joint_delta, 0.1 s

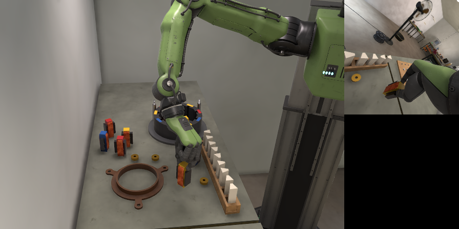R joints -43 121 99 26 60, 482 -360 144, 23 -8 -97, 36 93 1, 6, tips 15 34 124, 15 64 125, 7 45 62, -10 43 56. Torso joints 734. Base. Camera 1163 -129 725, -80 -32 -50, -38 93 2

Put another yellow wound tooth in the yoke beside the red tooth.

R500500500499499494t505538480i507464480m500500500r500500500 T528
